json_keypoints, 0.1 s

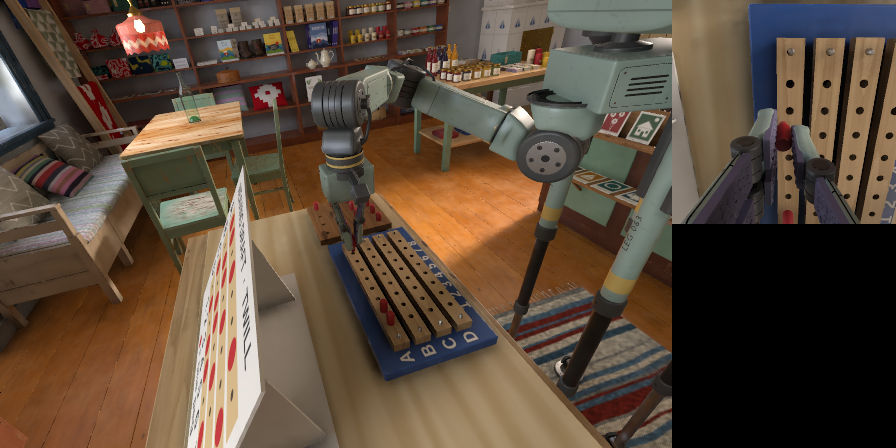R 643 155 116, 0 0 -100, -94 -33 0, 11. Base. Camera 604 661 472, 11 -83 -54, -99 -6 -11
{"arm": {"points": [642.5, 155.0, 235.6, 657.2, 159.7, 115.6, 628.4, 149.6, 115.5]}, "base": [0.0, 0.0, 0.000]}

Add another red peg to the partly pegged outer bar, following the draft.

{"arm": {"points": [622.3, 200.4, 232.6, 632.0, 203.9, 112.6, 613.1, 197.3, 112.5]}}
